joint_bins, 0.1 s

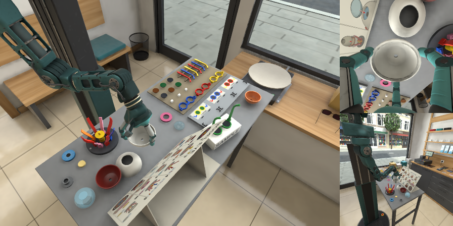R joints -112 18 87 -18 -69 -152, -67 443 101, 0 0 -100, -8 -100 0, 106, tips 0 -63 153, 52 30 153, -53 31 152. Torso joints 826. Base. Camera 224 821 759, -51 -41 -75, -63 78 1

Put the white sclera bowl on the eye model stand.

128 128 133 128 122 128 158 128 128 128 128 128 128 128 128 128 128 128 128 128
